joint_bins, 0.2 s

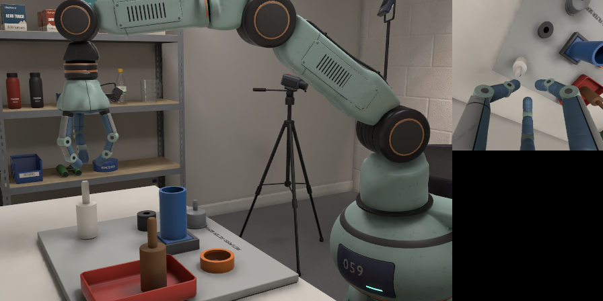R joints 28 38 51 5 83 -110, 545 -280 181, -1 1 -100, 14 99 1, 30, tips 0 -23 147, 20 12 146, -20 11 147. Torso joints 229. Base. Camera 891 564 367, -62 -76 -19, -78 63 0

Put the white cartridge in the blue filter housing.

132 133 129 129 122 123 55 128 128 128 128 128 128 128 128 128 128 128 128 128
